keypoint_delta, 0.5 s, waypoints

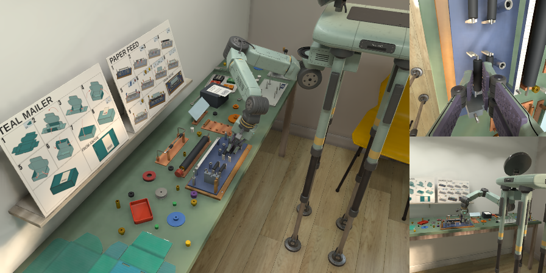R 120 967 1196, -31 94 15, -85 -34 41, 13. Base. Camera 1826, 0 61 80, 100 0 0

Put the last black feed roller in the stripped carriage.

R501506501495499502503502498 B500500500
